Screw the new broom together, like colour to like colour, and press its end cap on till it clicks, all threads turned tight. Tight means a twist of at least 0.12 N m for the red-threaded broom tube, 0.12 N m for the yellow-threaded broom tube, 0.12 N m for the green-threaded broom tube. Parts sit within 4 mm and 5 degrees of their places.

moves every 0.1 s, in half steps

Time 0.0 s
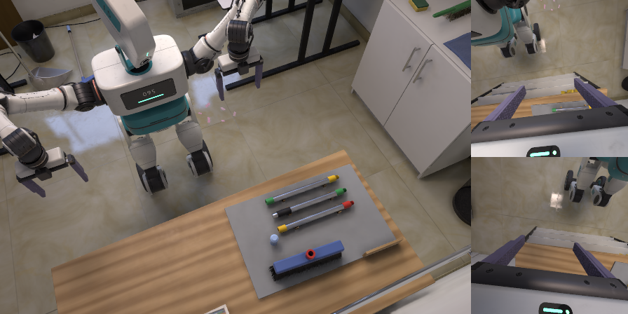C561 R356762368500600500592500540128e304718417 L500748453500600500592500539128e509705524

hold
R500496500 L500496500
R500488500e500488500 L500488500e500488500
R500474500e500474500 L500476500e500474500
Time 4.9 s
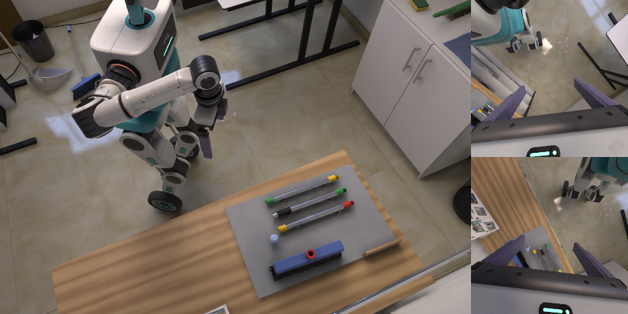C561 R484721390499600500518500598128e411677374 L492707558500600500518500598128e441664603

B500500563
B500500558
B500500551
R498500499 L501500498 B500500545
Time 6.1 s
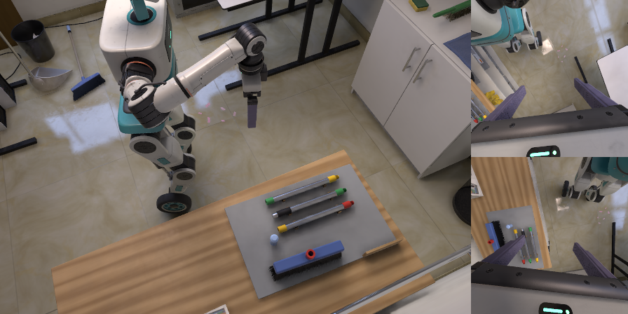C561 R508721414500600500494500600128e445677382 L476707578500600500494500600128e411664611

B513500472
R501502498 B516499464
L501500498 B519499457
B522499450
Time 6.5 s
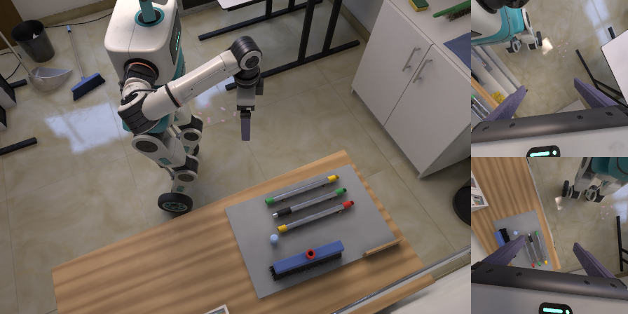C561 R505721401500600500505500600128e439677377 L492707568500600500506500600128e430664609

B525499443
R500500500 L501500498 B527498436
B530498431
L500500497 B531498428
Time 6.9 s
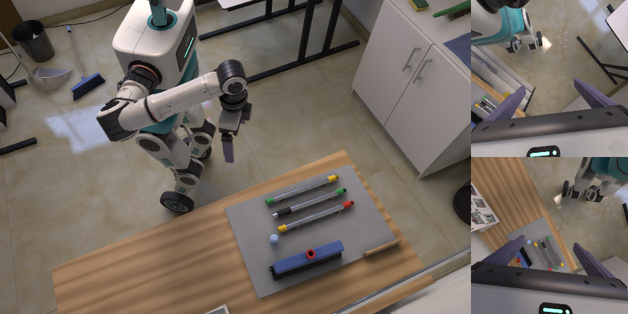C561 R497721384500600500523500597128e427677372 L514707551500600500523500597128e463664600

B533498425
R500500500 B534498422
B535497420
B535497419
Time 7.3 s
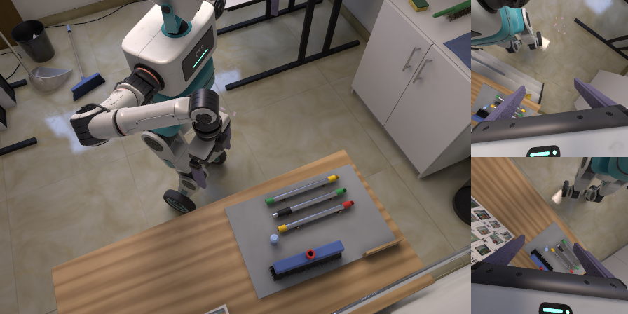C561 R480721361500600500548500588128e411677368 L541707517500600500548500587128e501664581

B534497420
B533498422
B533498424
B532498427
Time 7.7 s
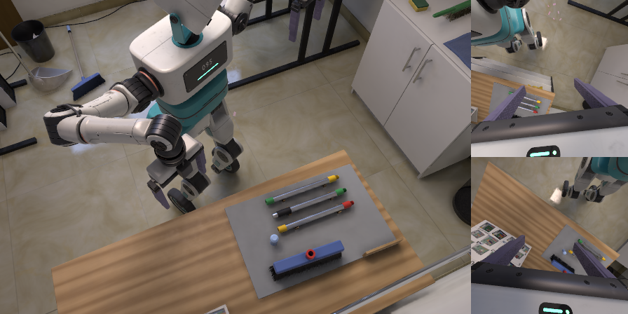C561 R463721347500600500565500576128e395677368 L555707486500600500566500575128e533664554

B530498431
B528498436
B525498442
B522499448
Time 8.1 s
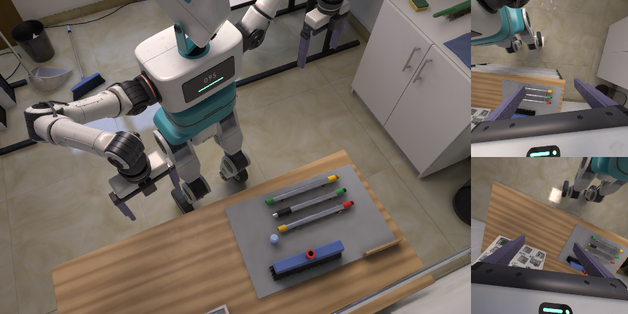C561 R442721336500600500580500559128e381677372 L562707452500600500581500559128e554664525

B519499455
R502500501 B516500463
B513500471
L500500503 B509500479
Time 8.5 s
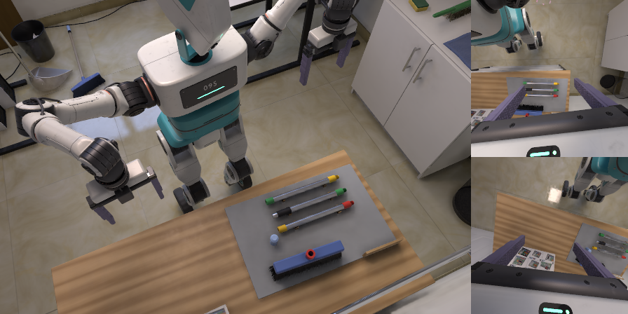C561 R431721332500600500586500551128e374677375 L563707435500600500587500550128e564664507

B505500488
R502498501 L500498503
hold
L502500501
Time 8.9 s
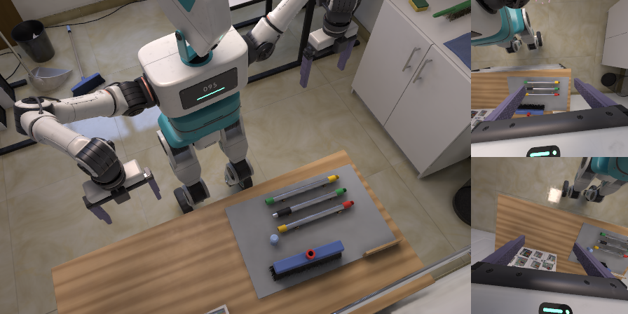C561 R430721332500600500587500549128e373677375 L563707433500600500587500549128e565664504

hold
hold
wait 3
L504502498499500502500
L511506496496500505500
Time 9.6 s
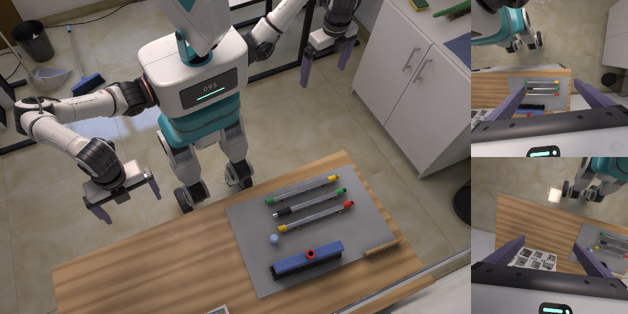C561 R430721332500600500587500549128e373677375 L564707433500600499587501549128e565664504

L517512493493500505500
L522518493492500506500
L526522491489500509500e518524516
L532526488485502511500e521528518
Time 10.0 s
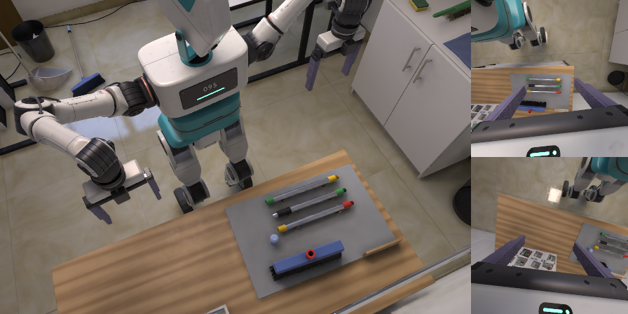C561 R430721332500600500587500549128e373677375 L568711431494600493587509549128e569669507

L536530486485502511500e525536520
L542538486484500512500e531544519
L545546481481500513500e533552523
L547554480478502513500e533560523
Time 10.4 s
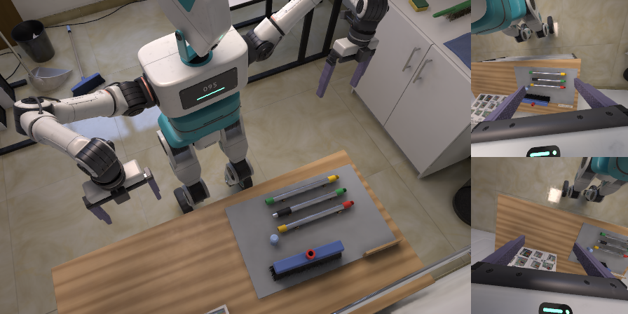C561 R430721332500600500587500549128e373677375 L576718428486597482586521546128e576678511

L547562480477502514500e533568523
L545570476476500516500e531574522
L542578473477500514500e530582521
L539588473475502513500e527588518
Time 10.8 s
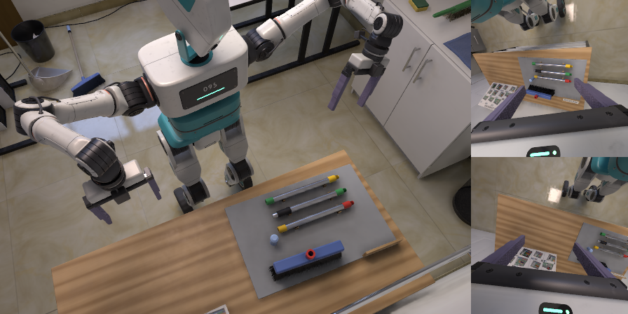C561 R430721332500600500587500549128e373677375 L586732423474590466583539540128e583695516

L535596472475502513500e521594518
L528602471475502510500e517602514
L518610470476504509500e512606508
L507616471481508507500e508612497
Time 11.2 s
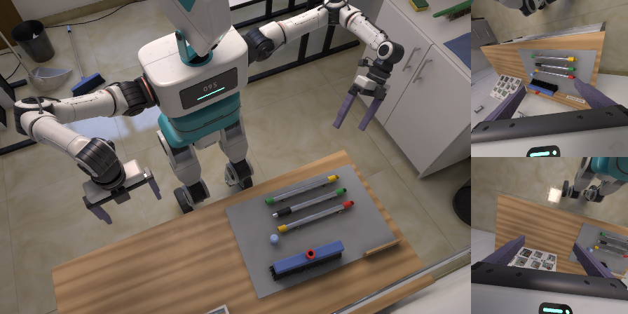C561 R430721332500600500587500549128e373677375 L593757416464578449579555527128e587716518

L495616472485512502500
L481610467489518498500
L469602465494526495500e503586457
L460586460497532492500e506568444
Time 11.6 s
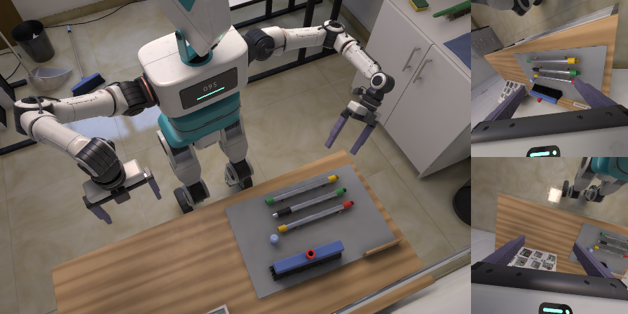C561 R430721332500600500587500549128e373677375 L590779410457573447581558513128e588739512

L455574458499534489500e506554436
L447564454500538484500e505544427
L446556450500542482500e506532420
L444550449500546479500e505522412
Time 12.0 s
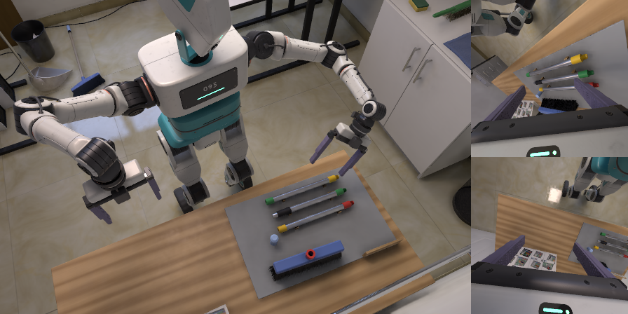C561 R430721332500600500587500549128e373677375 L578797399450578462586548484128e589749496

L447540448500546476500e504510408
L451530449501548472500e501500408
L460522452501548469500e498490408
L470516452502546467500e495480411
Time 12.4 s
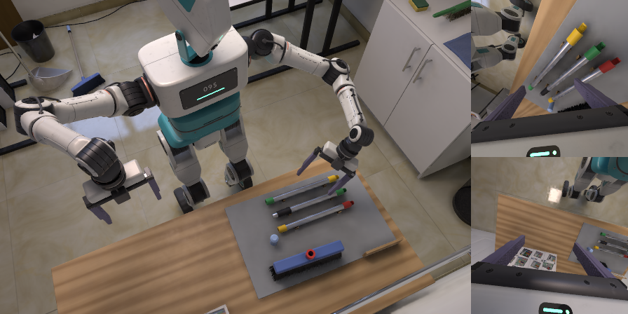C561 R430721332500600500587500549128e373677375 L567804388456588480583530452128e589750475

L480508456502546464500e493472414
L490500460503544463500e492460418
L500492463504542461500e488458426
L511488470504538461500e485456432
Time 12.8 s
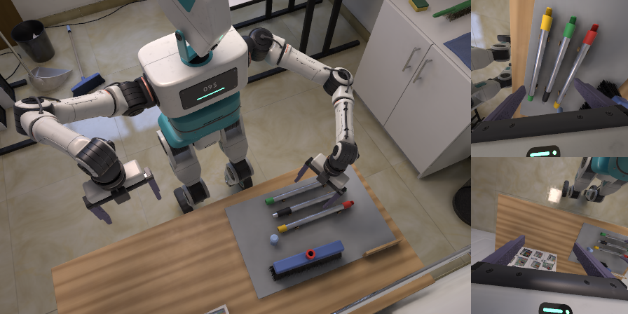C561 R430721332500600500587500549128e373677375 L565804378478597494567511427128e587742457

L520484475507534461500e485452442
L526482483509530463500e485452450
L528480490510526467500e484458457
L531478495512522471500e485460466
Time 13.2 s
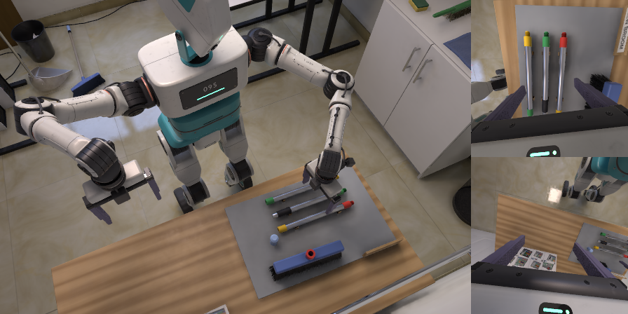C561 R430721332500600500587500549128e373677375 L570800374506600503549500413128e583732445

L533478499511518472500e487466473
L530480502510514477500e488468477
L527482502510510479500e489470480
L523482501509508484500e489476482
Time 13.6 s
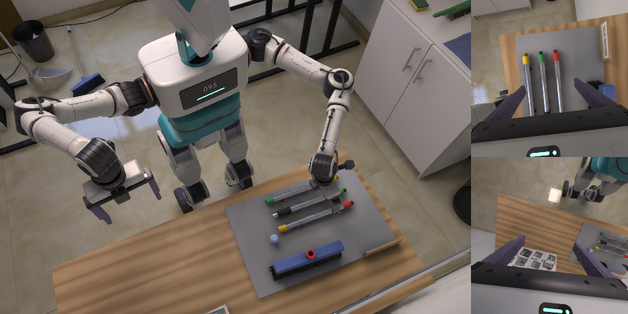C561 R430721332500600500587500549128e373677375 L577796374525596510539499408128e581724440

L517484502506506487500
L511490502504504493500
L509496502501502496500
L506498500500500497500
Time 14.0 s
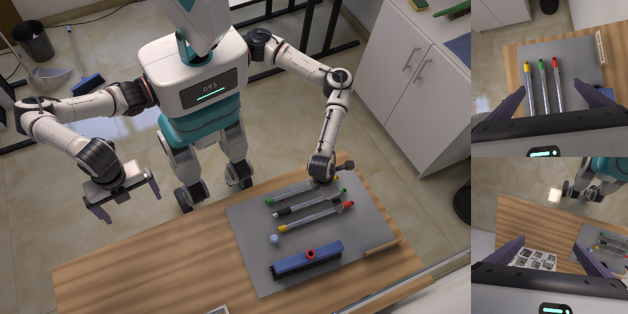C561 R430721332500600500587500549128e373677375 L580793375532594512535500406128e580722439

L500500500
hold
hold
hold
R501500498 L500500500
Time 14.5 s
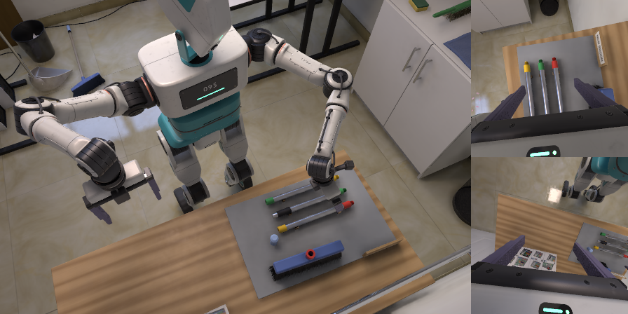C561 R430721332500600500587500549128e373677375 L580793375532594512536500407128e579722438

R504504495499504502500
R508508491496510502500
R513512485495514503500e509504489
R517516478492516503500e514506483
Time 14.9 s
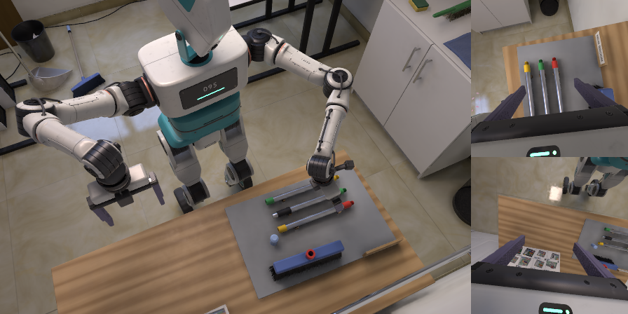C561 R432723330498600497591503542128e375677374 L580793375532594512536500407128e579722438

R521522473489520504500e517506483
R526524470488524505500e521506482
R533528468485526505500e525508477
R539532465483530501500e527512475
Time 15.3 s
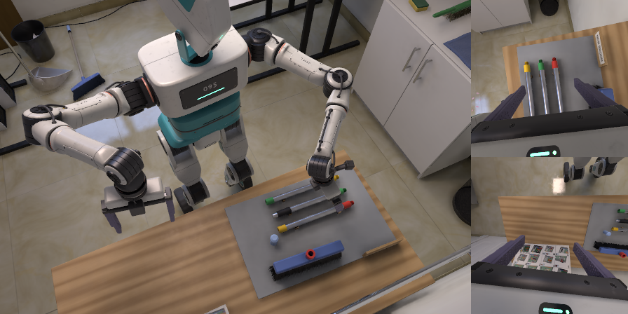C561 R439729323493599487597510524128e380678370 L580793375532594512536500407128e579722438

R546536463480532499500e528516474
R553538461477532496500e532520472
R560542462478534492500e535522469
R568546464478534486500e536528468
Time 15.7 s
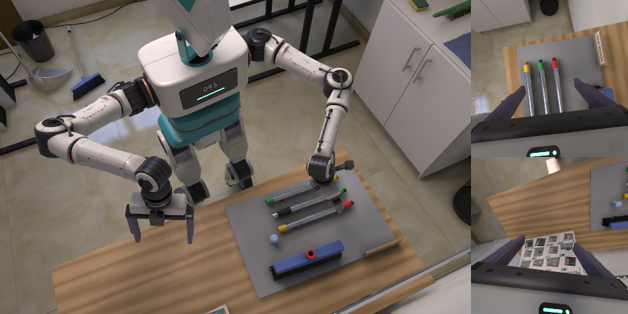C561 R451738314492596474600508496128e387682363 L580793375532594512536500407128e579722438

R577548466476534482500e538532469
R585550473477534477500e540538469
R591552478480534472500e542544467
R598554485484534467500e540548469
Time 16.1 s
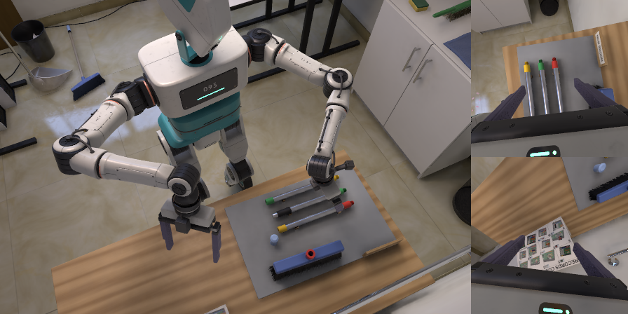C561 R470749309500592460595487470128e397691356 L580793375532594512536500407128e579722438

R605554496486534461500e541554472
R608554504490534457500e538560475
R611552512494532452500e535564478
R612548524499530449500e534564482
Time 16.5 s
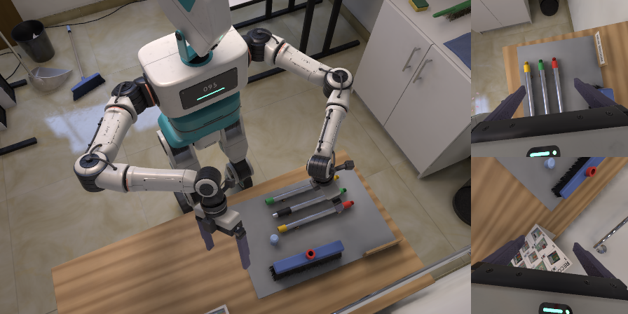C561 R491759310515587453578460452128e406703350 L580793375532594512536500407128e579722438

R610544532505530446500e532572485
R607538538512530444500e528574490
R602532544516530442500e524572494
R597526547520528443500e524572500 Le500500500
